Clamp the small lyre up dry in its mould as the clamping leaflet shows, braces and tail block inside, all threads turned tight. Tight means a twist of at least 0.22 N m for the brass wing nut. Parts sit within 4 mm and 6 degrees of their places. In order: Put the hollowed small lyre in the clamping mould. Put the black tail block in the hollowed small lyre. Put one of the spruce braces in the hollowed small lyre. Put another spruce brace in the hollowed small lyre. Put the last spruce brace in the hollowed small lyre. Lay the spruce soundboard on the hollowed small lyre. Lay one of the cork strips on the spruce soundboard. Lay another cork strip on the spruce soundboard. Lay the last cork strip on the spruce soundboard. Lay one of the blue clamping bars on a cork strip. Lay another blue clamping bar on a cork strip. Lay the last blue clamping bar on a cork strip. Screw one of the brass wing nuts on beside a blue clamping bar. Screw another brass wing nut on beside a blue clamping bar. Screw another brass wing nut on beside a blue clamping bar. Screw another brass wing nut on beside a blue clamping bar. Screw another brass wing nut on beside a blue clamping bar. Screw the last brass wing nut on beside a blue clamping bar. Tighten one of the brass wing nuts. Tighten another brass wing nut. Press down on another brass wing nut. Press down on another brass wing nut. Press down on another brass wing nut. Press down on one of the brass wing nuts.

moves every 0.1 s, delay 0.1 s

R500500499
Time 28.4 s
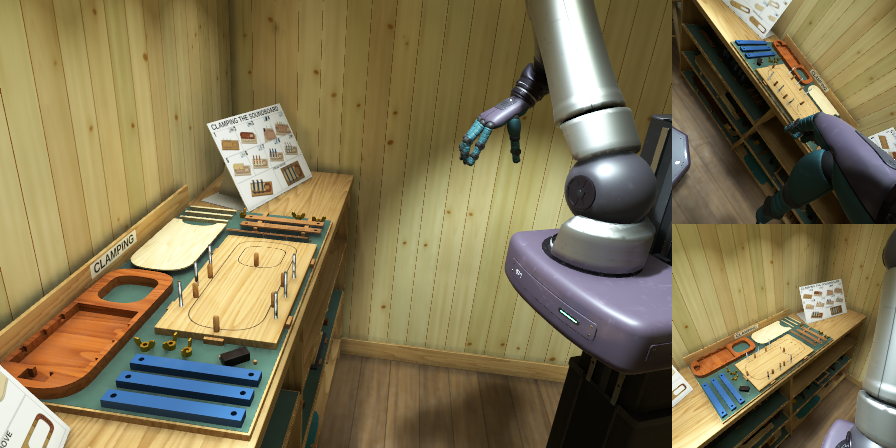C524 R590584525500600500403500474096t515488623i521606624m504606625r487607622l472604602e580491468

R500502499
R500509499e500509500
R500518499e500518500
R500525499e500526500
R500525499e500527499
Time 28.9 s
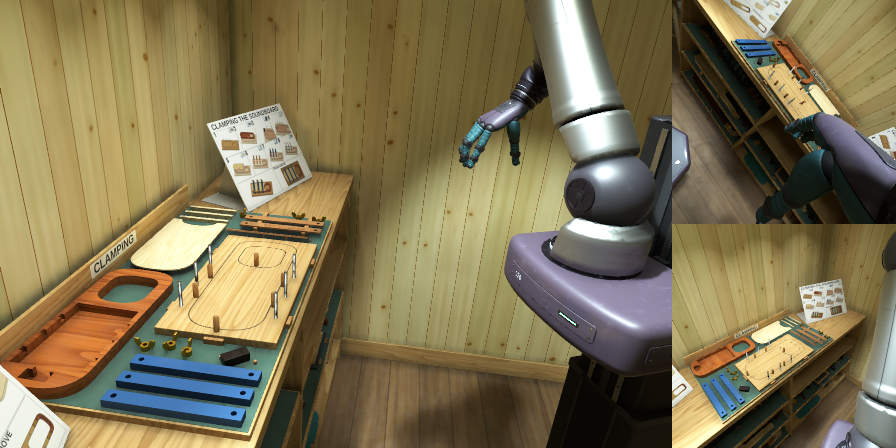C524 R590587525500600500403500474096t515488623i521606624m504606625r487607622l472604602e580495468

R500519499e500521499
hold
hold
hold
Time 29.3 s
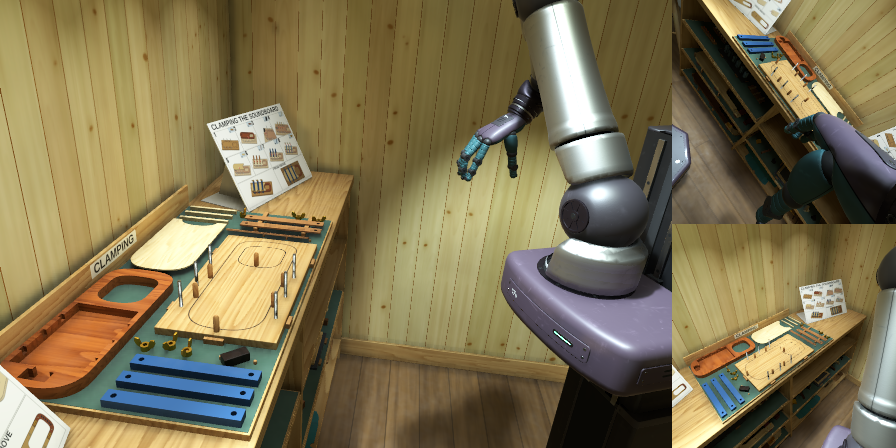C524 R590593525500600500403500474096t515488623i521606624m504606625r487607622l472604602e580501468

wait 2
Rr500499500
Ri501500500m501500500r500482501l500495503
Ri502500500r501452490l503467506
Ri502500500m502500500r502438461l507440489
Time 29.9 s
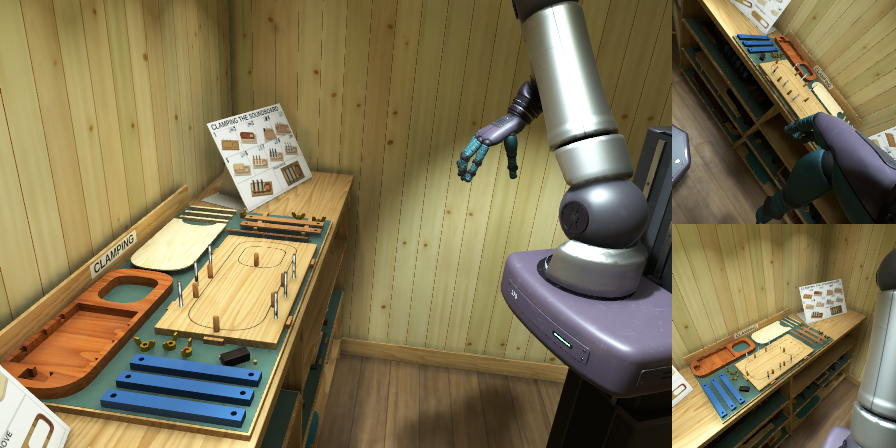C524 R590593525500600500403500474096t515488623i522605624m504606625r487595623l472601604e580501468

Rr502457449l507443460
Rr501483462l502471455
Rr501498481l500496471
Rl500501489
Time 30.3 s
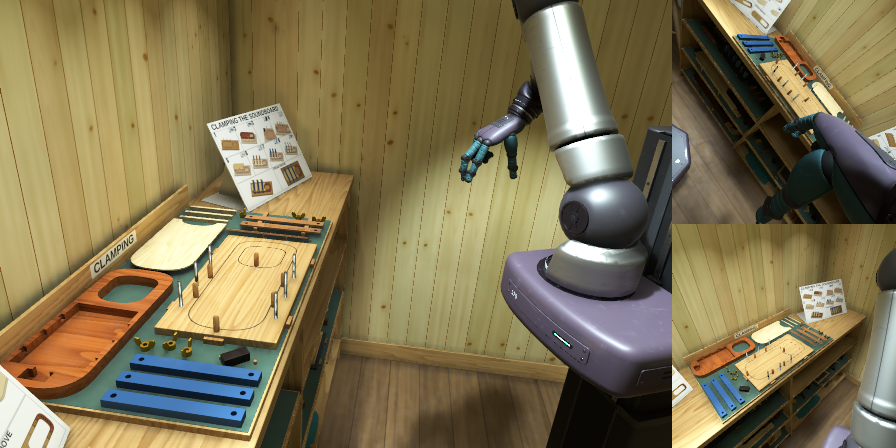C524 R590593525500600500403500474096t515488623i523606624m506606625r490540572l478538567e580501468

Rr500500495l501500496
Rr500500498e492504502
Re482509504
Rl500500499e474514507
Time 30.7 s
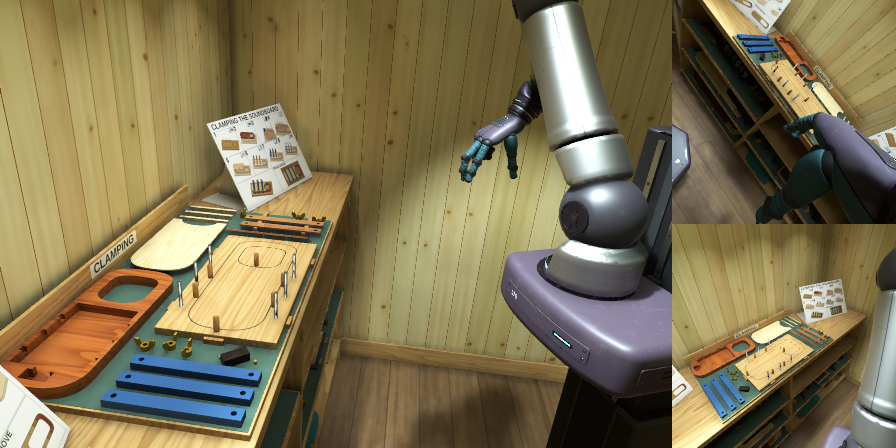C524 R590593525500600500403500474096t515488623i523606624m506606625r490540566l479539560e578502468

Re470517508
Re468519509
Rt500501500i500499500m500499500e468522510
R496498490500502499500t500512501i500485501m500488500
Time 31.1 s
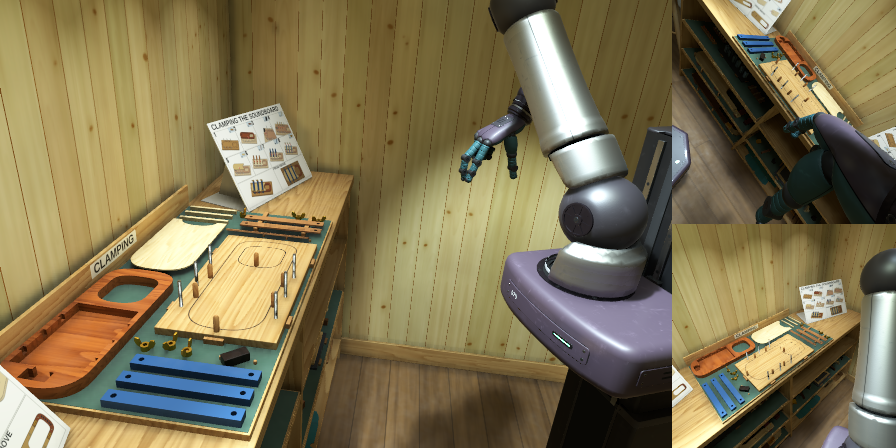C524 R590593525500600500403500474096t515488623i523605624m506606625r490540566l478539560e568507471

R489495477499504498500
R481491461498508496500t500514501i501487500m500488500
R475487447497511494500t500511500i501489500m500488500
R471485438495513494500t500512500i500488500m500488500e492468426
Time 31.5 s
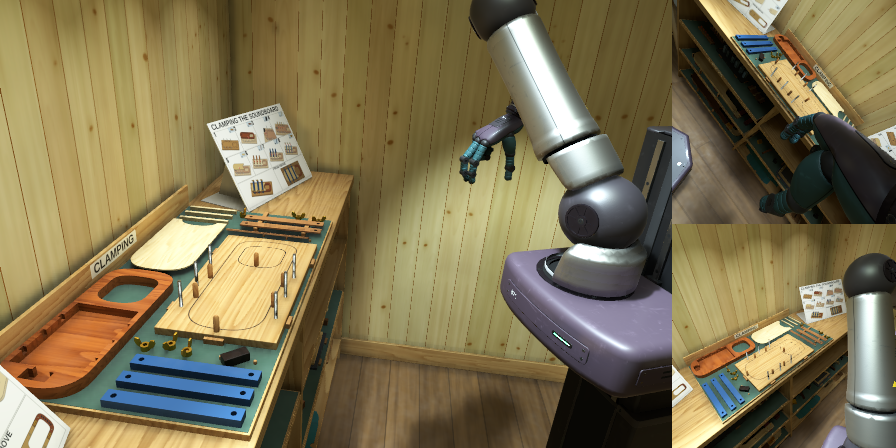C524 R586592519502600499402502479074t515502625i524589625m506593625r490540566l478539560e563504461

R469484434495514493500t500512500i500488500m500488500e502467417
R471485439495513494500t500511500i500495500m500488500e519467419
R476488449495510495500t500503500i500495500m500495500e535469429
R481491459496508497500t500502500m500496500e543475443
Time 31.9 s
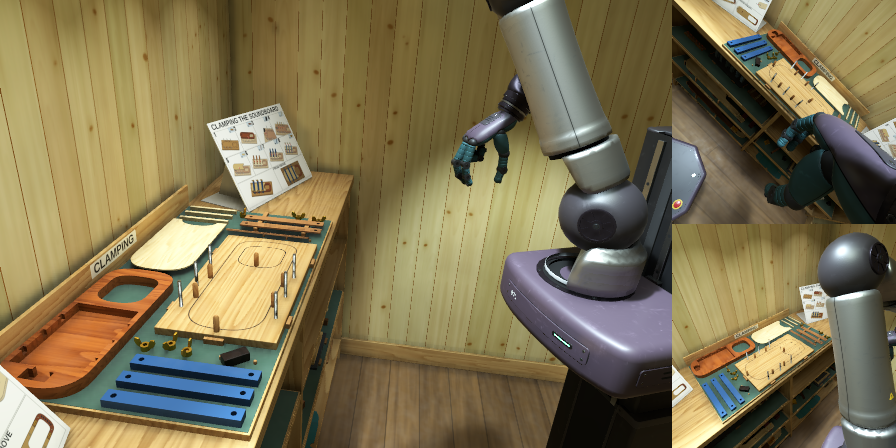C524 R576587499509599493401509493046t515516625i524577625m506577625r490540566l478539560e565493436

R485492466496507497500t500499500i500499500m500499500e544481452
R485493469497507497500t501512498i499495499m500493498r500500498l501500499e540486458
R485493469496506497500t500502500i500499500m500498500r500500499l501500500e522494461
R485494468496506497500t501514497i499493499m500493498r500500498l500500499e495503463
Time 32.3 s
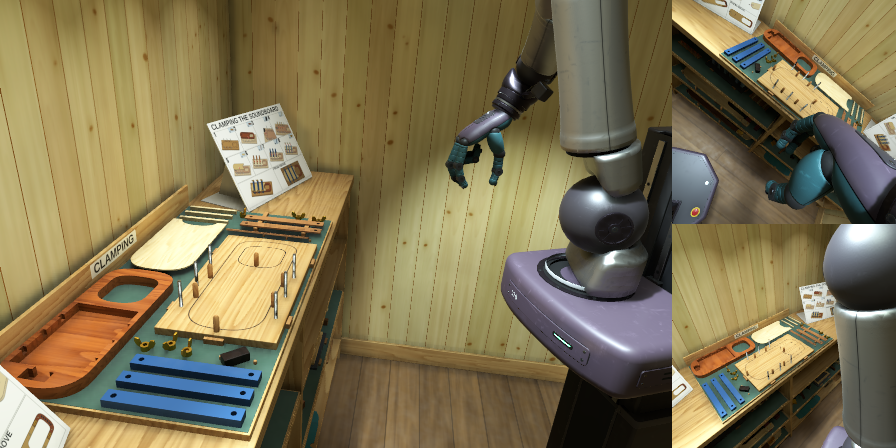C524 R571584488512599488401512501036t516521624i523572625m506572624r490540565l479539559e577488421

R485493469497506497500t499497501i501502501m500503501r500500501l500500501
R483492467497507497500
R478489458496509497500
R474487447495511496500i500502500
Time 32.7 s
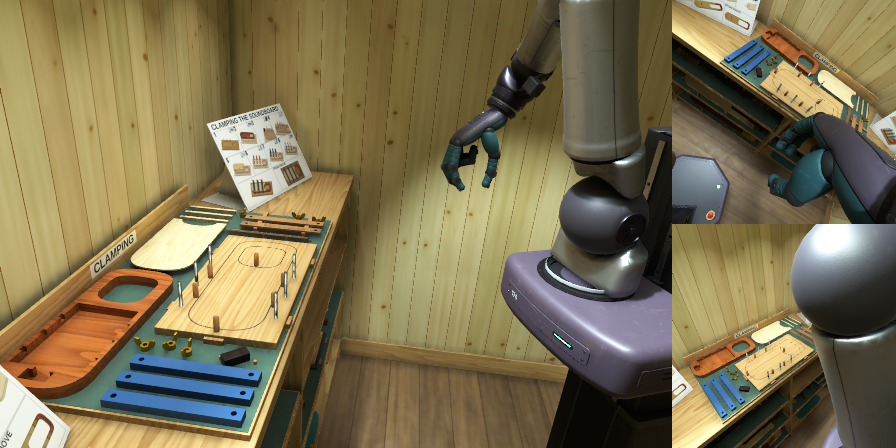C524 R566582478514598484401515508038t515521624i524573626m506574625r490540566l479539560e566493408

R471485439494513496500
R469484435493514496500
R469484434492514496500
R469484434492514496500e494557423
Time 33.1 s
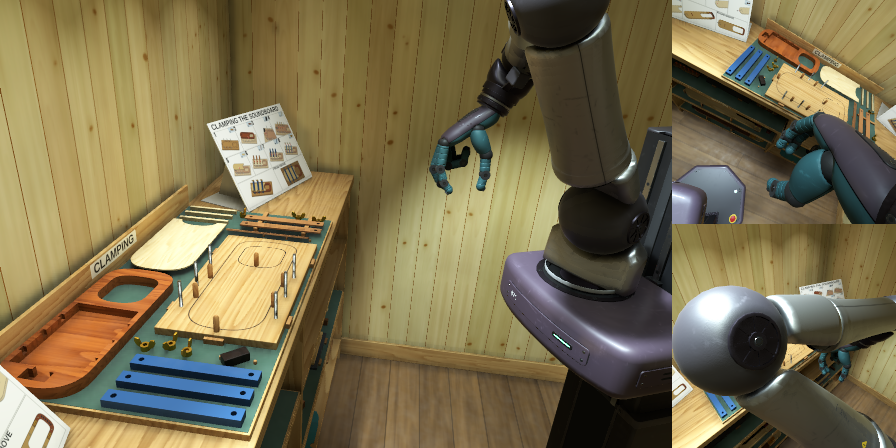C524 R556577459516596476404521520040t515520625i524575626m506575625r490540566l479539560e552509384

R469485434492514496500e520548425
R469485434491514496500e544536428
R470485434491514497500e562527437
R471484434491515497500e572521447
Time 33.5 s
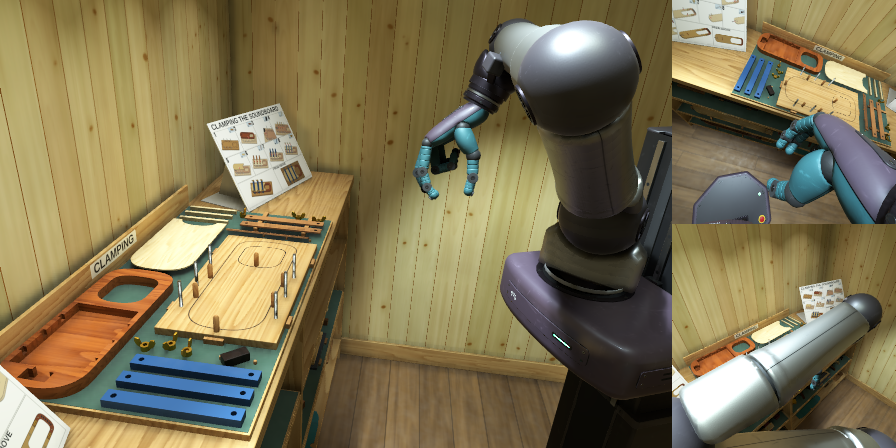C524 R545572438515593466409527532040t515520625i524575626m506575625r490540566l479539560e560523361

R471484434491515498500e577518457
R470484434491515498500e571518467
R470484435491515498500e565516476
R470484435491515498500e558514483
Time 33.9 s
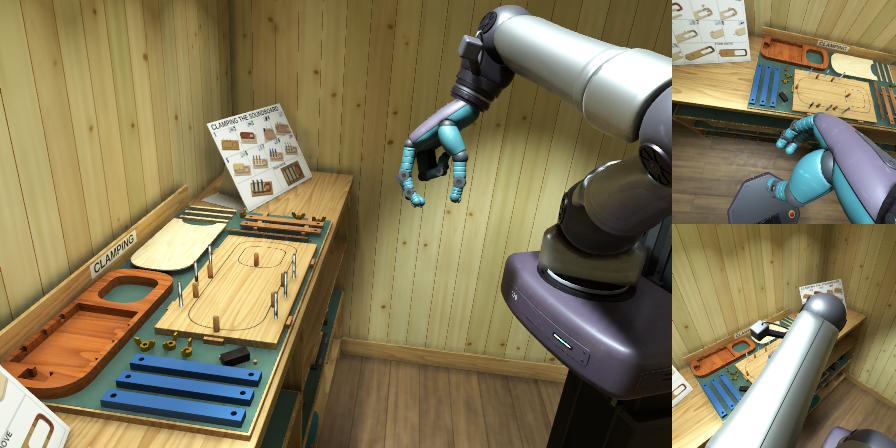C524 R535567417511589455416532543040t515520625i524575626m506575625r490540566l479539560e582529348

R470484435490515499500e551514487
R470484435490515499500e544512491
R470484434490515500500e538511494
R470484435491515500500e528514494
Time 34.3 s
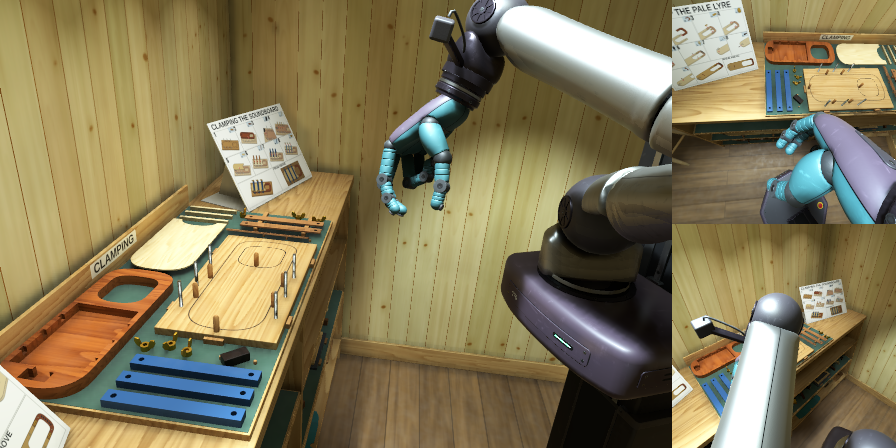C524 R524562396505584446424538553040t515520625i524575626m506575625r490540566l479539560e597533344

R472485436491514500500e521515494
R473486439491514500500e520508498
R475487445492512501500e516505499
R479488454493510501500
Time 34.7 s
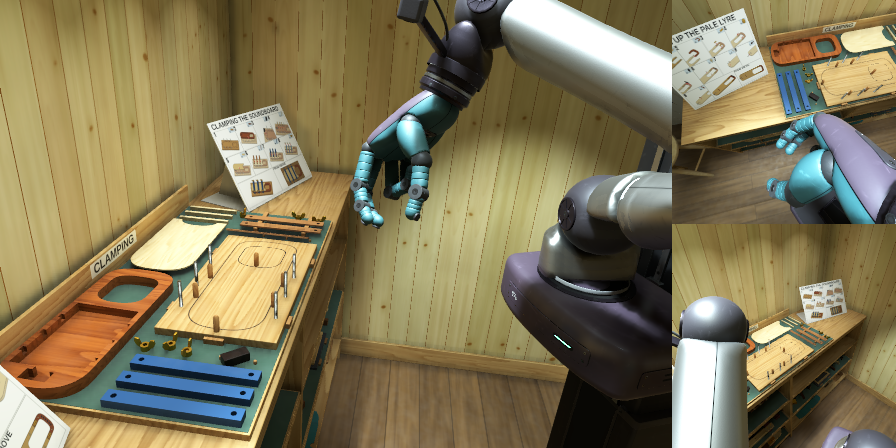C524 R514557376496579439433543560040t515520625i524575626m506575625r490540566l479539560e604536343

R486492469495507501500
hold
hold
hold
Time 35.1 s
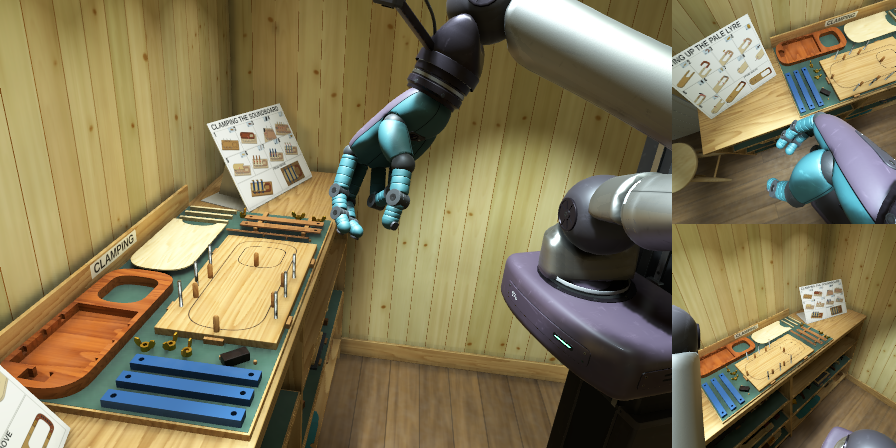C524 R509555366490576435437546563040t515520625i524575626m506575625r490540566l479539560e605537342

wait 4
R501499503
R501499504
hold
R501499503
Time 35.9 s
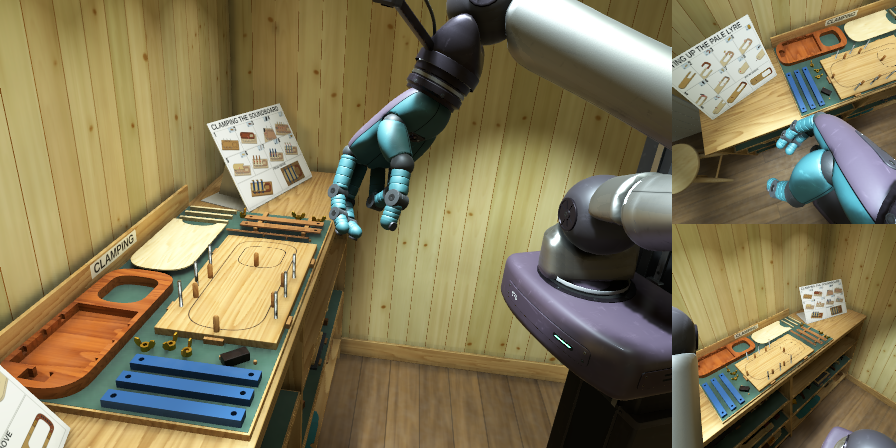C524 R509555366490575435437546563040t515520625i524575626m506575625r490540566l479539560e605537342

hold
hold
B501498498
B502490493
B505479486
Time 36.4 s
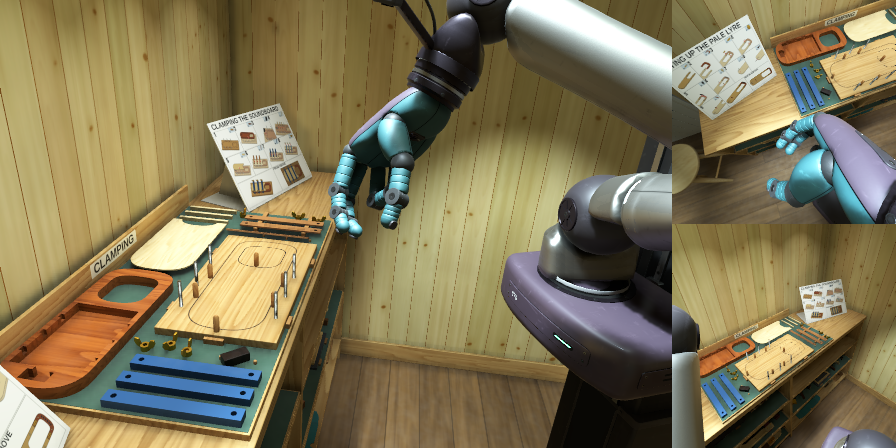C524 R509555366490575435437546563040t515519625i524575626m506575625r490540566l479539560e603537344

B508468479
B510458472
B511450466
B512443461
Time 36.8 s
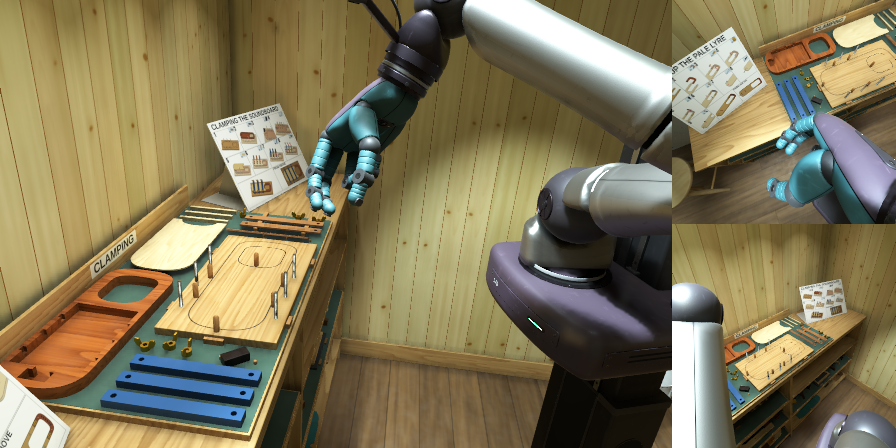C524 R498555387485575436442546567040t515519625i524575626m506575625r490540566l479539560e589536360

B514438458
B514434455
B514432454
B514433454
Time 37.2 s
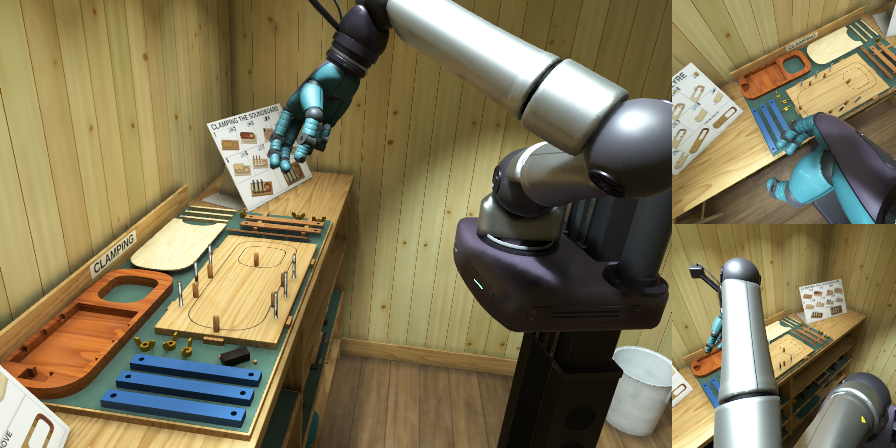C524 R482555426478575438451546574040t515519625i524575626m506575625r490540566l479539560e569536388

B514435456
B513440458
B512446463
R502499500 B510453468
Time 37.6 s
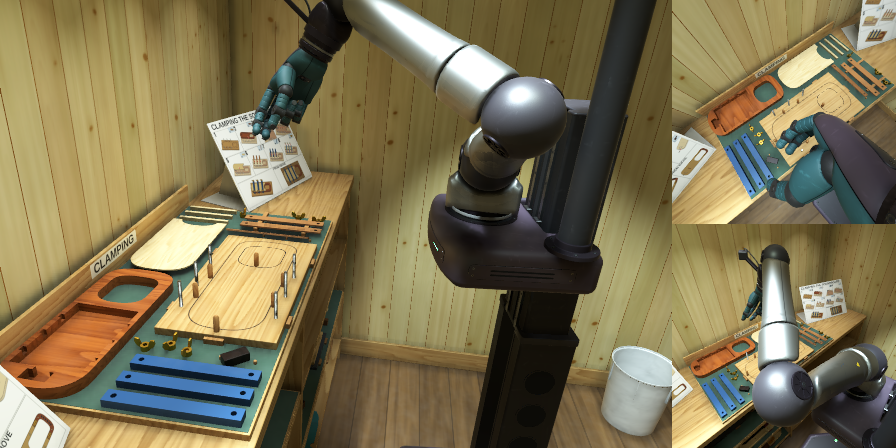C524 R471555468470575441460546579040t515519625i524575626m506575625r490540566l479539560e553537417

B509462474
B507472480
B505483488
hold
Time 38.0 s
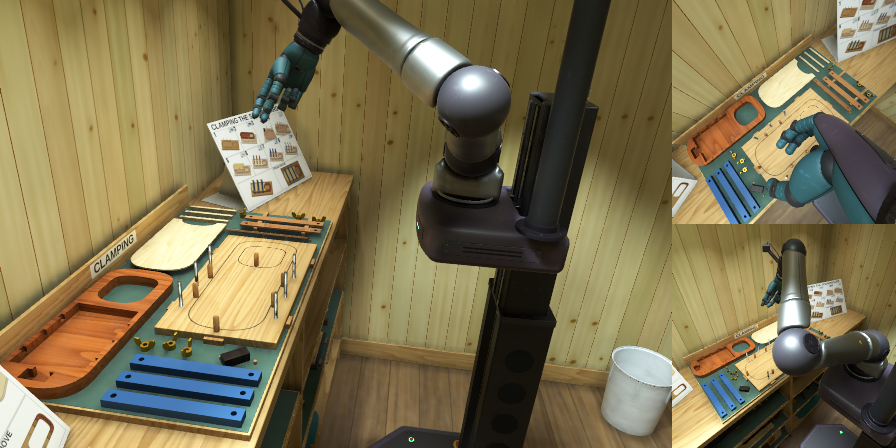C524 R467555491466575444466546582040t515519625i524575626m506575625r490540566l479539560e547537433

hold
hold
hold
hold
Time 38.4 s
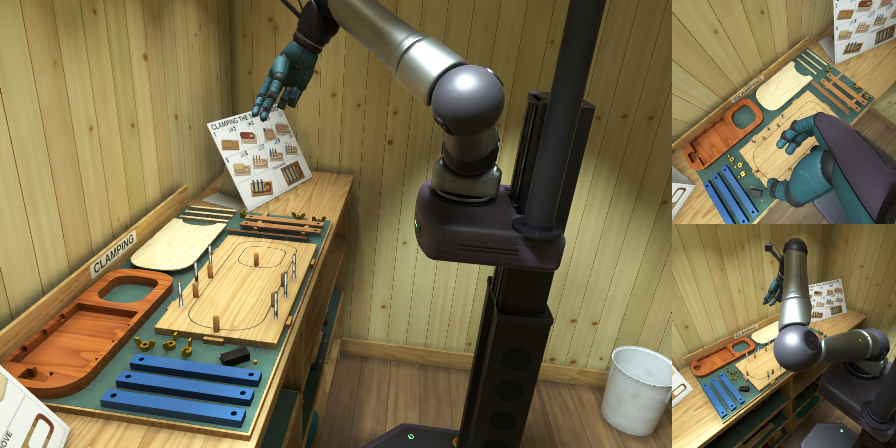C524 R467555491466575444466546582040t515519625i524575626m506575625r490540566l479539560e547537433

hold
hold
hold
hold
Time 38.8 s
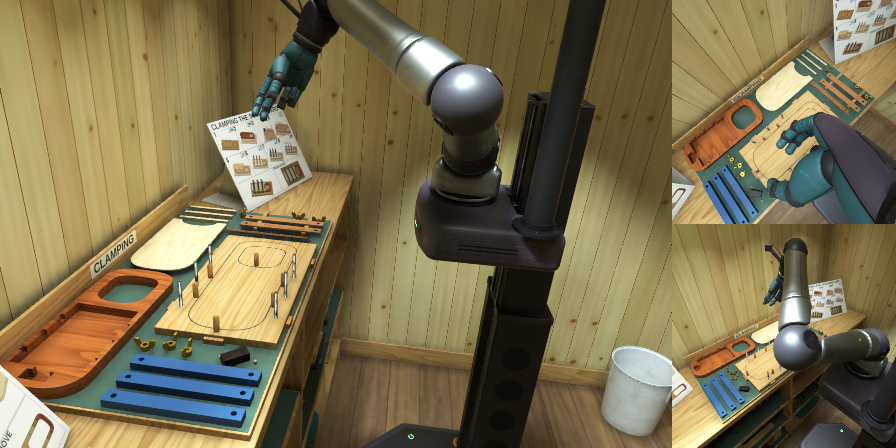C524 R467555492466575444466546582040t515519625i524575626m506575625r490540566l479539560e546537433

B505500500
B518501499
B533501498
B543501498
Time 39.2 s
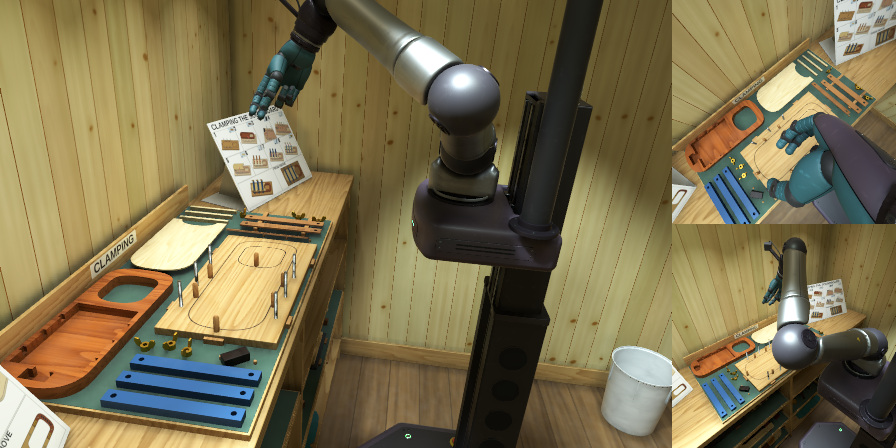C524 R462554493465575444466546582040t515519625i524575626m506575625r490540566l479539560e540537434

B543501498
B533501499
B516500499
hold
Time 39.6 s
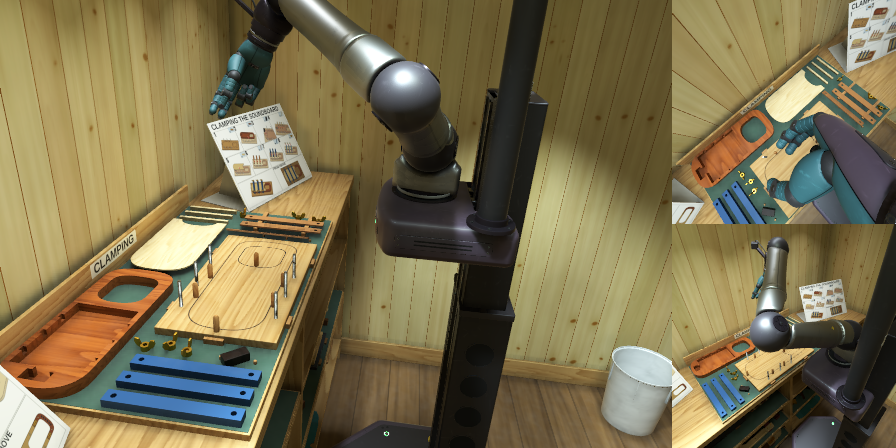C524 R445555495466575444467546582040t515519625i524575626m506575625r490540566l479539560e525537435

hold
hold
hold
hold
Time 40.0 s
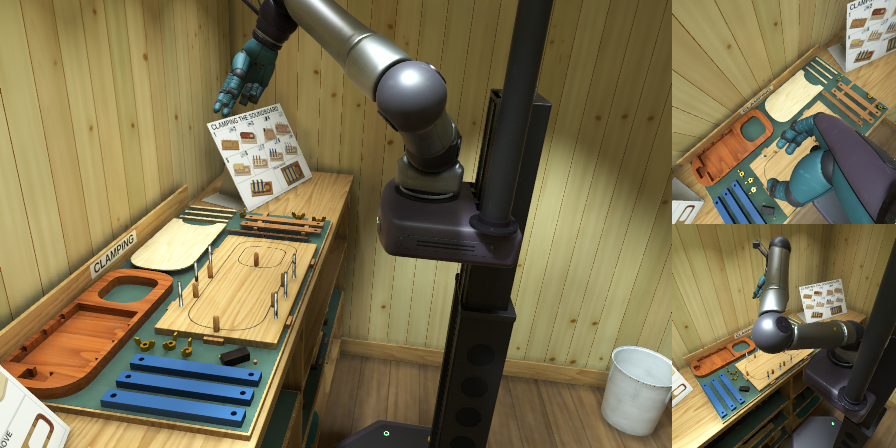C524 R448555495465575444467546582040t515519625i524575626m506575625r490540566l479539560e526537435

hold
hold
hold
R493511499503490499500i500499500m500499500
R485523496506480499500
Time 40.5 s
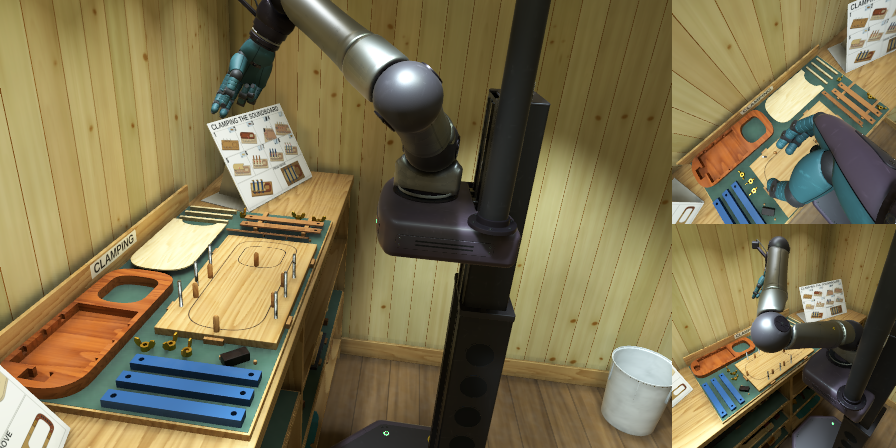C524 R447555495465575444467546582040t515519625i524575626m506575625r490540566l479539560e526536436

R476536493510470498500e487497506
R472542491511465499500e482499507
R470545490513462500500e479502507
R470546489513461502500e479503507
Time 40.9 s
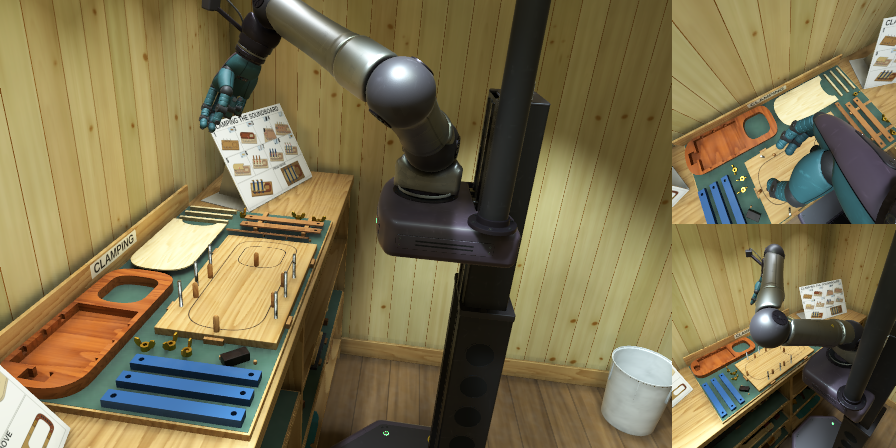C524 R440566493485582444443539572039t515519625i524574626m506574625r490540566l479539560e521535438

R471547489513460503500e478506506
R471547488512460504500e477508506
R472547488512460506500e476511506
R472547488511460507500e476513506
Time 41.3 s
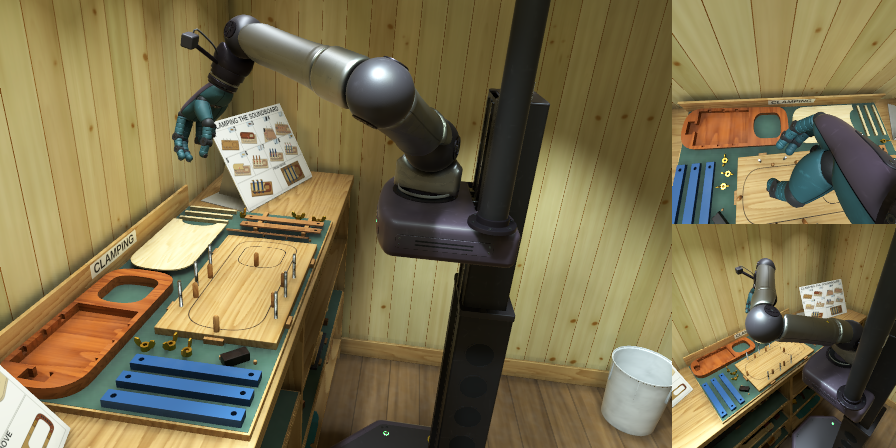C524 R431581489506589454416529546039t515519625i524574626m506574625r490540566l479539560e513537441

R472548488510461509500e476515506
R472548488509461510500e474517508
R473548488509461511500e473518509
R473547489508460512500e472522509
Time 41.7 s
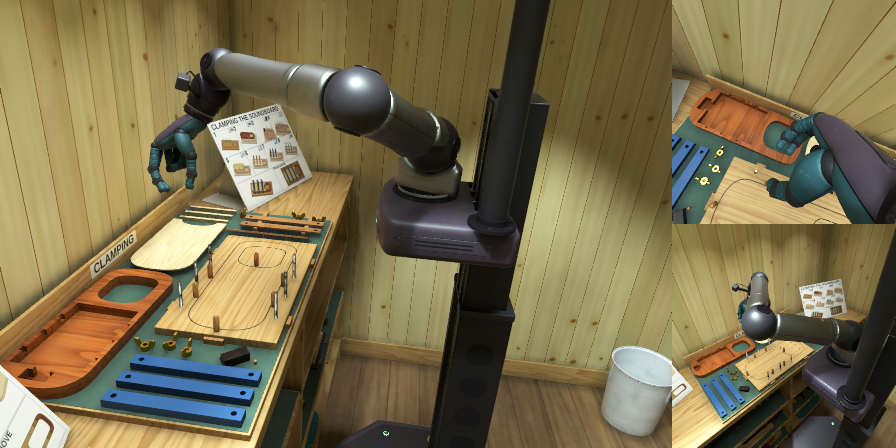C524 R422596486515594469402519509039t515519625i524574626m506574625r490540566l479539560e505542443

R474547489506460513500e469524512
R474547489505460513500
R474548489503461513500
R474548489502461514500e466528520
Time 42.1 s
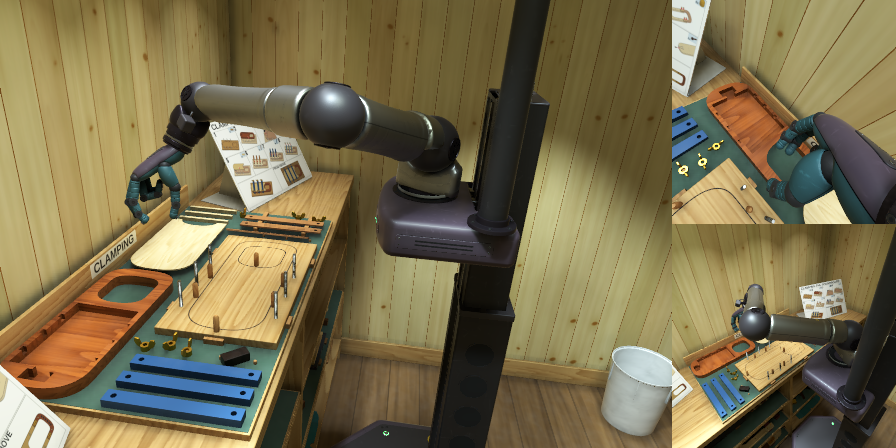C524 R413611483513598483406507467039t515519625i524574626m506574625r490540566l479539560e496549448

R474548490500460514500e464531524
R475548490499460514500e463536527
R475548490497460514500e463536532
R475548491495461513500e464538537
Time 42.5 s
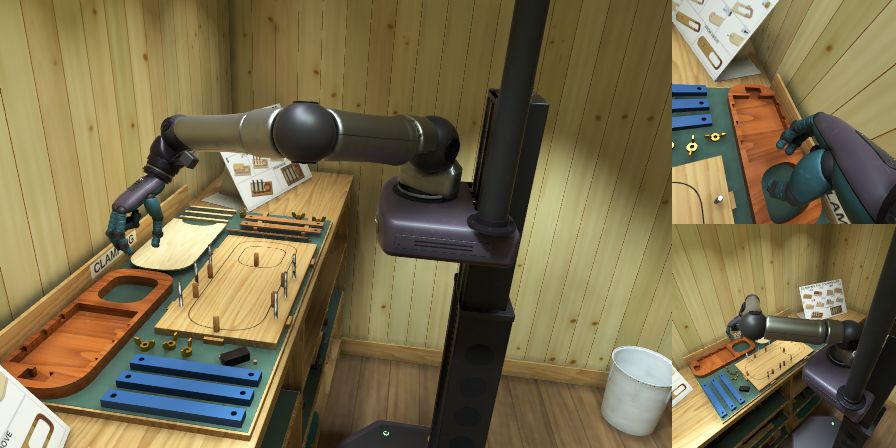C524 R404627480506599489428496431039t515519625i524574626m506574625r490540566l479539560e485560456

R475547492494461512500e462541545
R476545493493463511500e465542548
R480541494493468510500e471540547
R485536495494474508500
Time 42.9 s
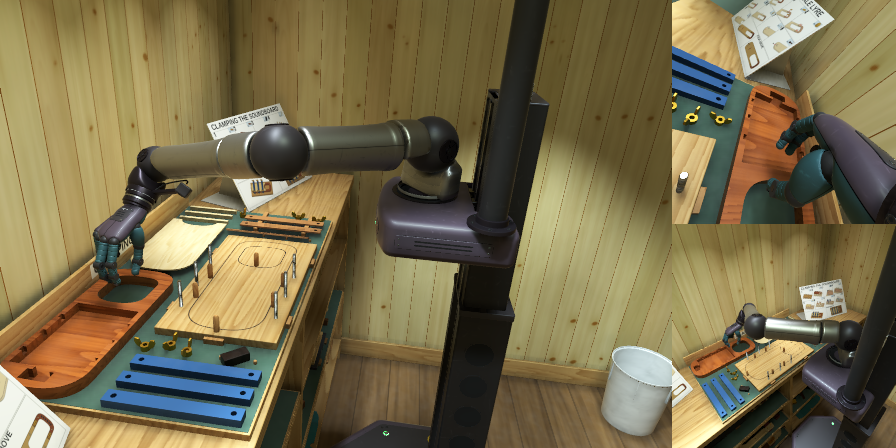C524 R396642477499599484464485408039t515519625i524574626m506574625r490540566l479539560e474572470

R492524497496483505500
R497513499
hold
hold
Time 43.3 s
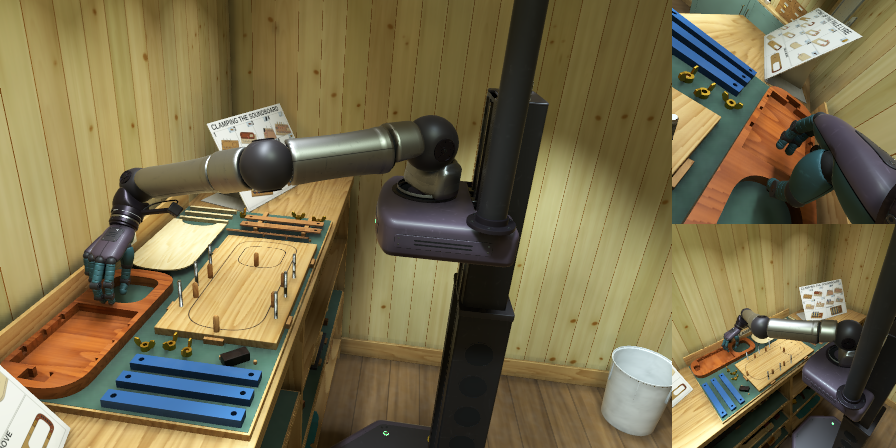C524 R392650476497598480483479404039t515519625i524574626m506574625r490540566l479539560e471578478

hold
hold
R501509501
R501518502
R502523502
